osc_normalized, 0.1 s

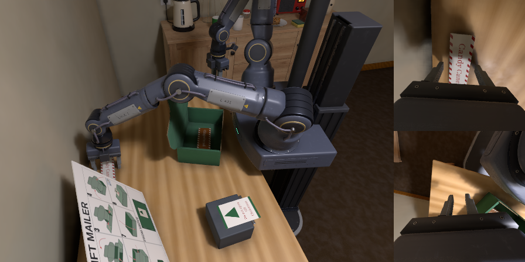R 229 -249 152, 0 0 -100, -50 87 0, 28. L 692 142 23, 13 4 -99, -96 -25 -13, 76. Base. Camera 373 749 758, -4 -73 -68, -100 6 -1

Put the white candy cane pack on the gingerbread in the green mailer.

[0.000, 0.000, 0.000, 0.000, 0.000, 0.000, 0.49, 0.002, 0.000, -0.002, 0.000, 0.000, 0.000, -0.39, 0.000, 0.000, 0.000]
